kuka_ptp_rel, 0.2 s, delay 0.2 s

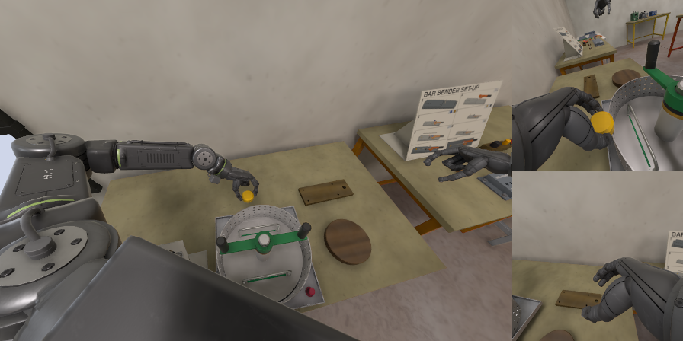R joints 75 62 -73 67 129 -67 -14, 573 -329 357, -24 59 -77, 93 38 0, 45, tips 12 11 105, 20 68 105, 5 68 105, -8 34 55, -18 33 50. L joints 67 70 -95 117 102 -33 -5, 394 163 206, -31 -32 -89, -72 70 0, 36, tips 13 -15 104, 20 -63 105, 6 -64 105, -9 -36 47, -18 -35 43. Torso joints 860. Base. Head 21 52. Camera 124 27 724, 58 22 -78, 36 -93 0

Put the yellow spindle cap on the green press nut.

R: PTP_REL {A1 -0.01, A2 -0.03, A3 0.00, A4 -0.06, A5 0.01, A6 -0.01, A7 -0.04}
R: GRIP(44.1)
L: PTP_REL {A1 1.31, A2 -2.50, A3 0.62, A4 2.02, A5 1.44, A6 -4.74, A7 -2.15}
L: GRIP(20.8)
